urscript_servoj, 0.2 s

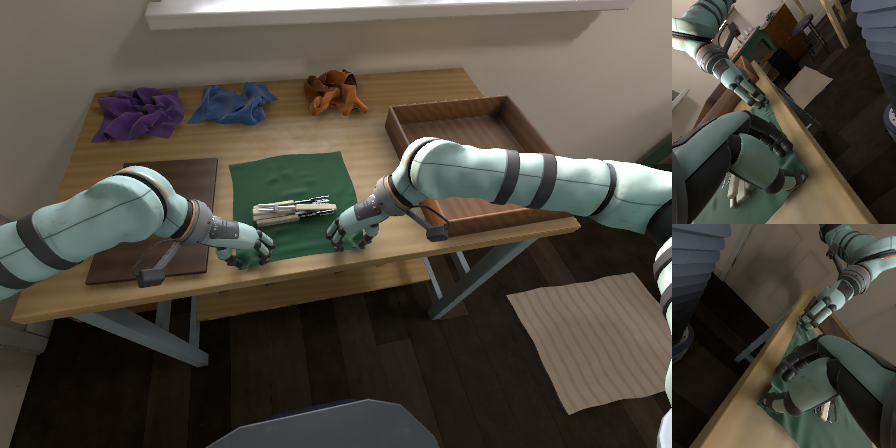R joints 67 65 -64 114 109 -56 -19, 449 -113 16, 0 3 -100, 4 100 3, 26, tips 13 20 105, 17 59 105, 4 59 105. L joints 60 53 -53 113 101 -67 -7, 445 66 16, 0 -3 -100, -4 100 -3, 26, tips 13 -20 104, 18 -59 105, 4 -59 105. Torso joints 152. Base. Camera 202 -16 488, 52 -14 -84, -18 -98 5
servoj([1.1648, 1.1325, -1.1120, 1.9945, 1.9069, -0.9751, -0.3241]) # right
rq_move(172) # right
set_thumb([0.013, 0.020, 0.105]) # right
set_index([0.017, 0.059, 0.105]) # right
set_middle([0.004, 0.059, 0.105]) # right
servoj([1.0528, 0.9288, -0.9285, 1.9809, 1.7698, -1.1776, -0.1167]) # left
rq_move(172) # left
set_thumb([0.013, -0.020, 0.104]) # left
set_index([0.018, -0.059, 0.105]) # left
set_middle([0.004, -0.059, 0.105]) # left
set_torso([0.152])
set_base([0.000, 0.000, 0.0000])

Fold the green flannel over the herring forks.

servoj([1.1583, 1.1279, -1.1138, 1.9895, 1.9002, -0.9709, -0.3293]) # right
rq_move(173) # right
set_thumb([0.012, 0.021, 0.105]) # right
set_index([0.017, 0.060, 0.105]) # right
servoj([1.0465, 0.9251, -0.9305, 1.9761, 1.7629, -1.1737, -0.1232]) # left
set_base([0.000, 0.000, -0.0002])
